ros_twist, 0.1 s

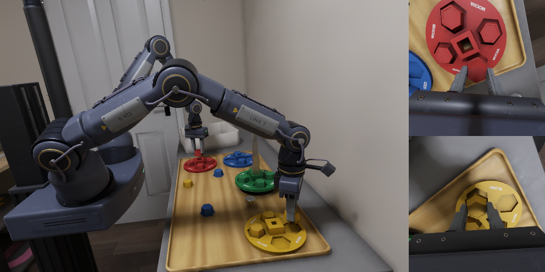R 640 -229 869, 0 0 -100, -51 -86 0, 35. L 396 359 870, 0 1 -100, -86 51 0, 35. Base. Camera 406 -795 1289, 2 96 -29, 99 -6 -10

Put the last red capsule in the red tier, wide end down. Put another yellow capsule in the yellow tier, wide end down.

right_twist: {linear: {x: 0.004, y: -0.003, z: -0.053}, angular: {x: 0.00, y: 0.00, z: 0.00}}
right_gripper: {position: 0.029}
left_twist: {linear: {x: 0.004, y: 0.003, z: -0.049}, angular: {x: -0.06, y: -0.02, z: 0.04}}
left_gripper: {position: 0.030}
cmd_vel: {linear: {x: 0.000, y: 0.000}, angular: {z: 0.00}}
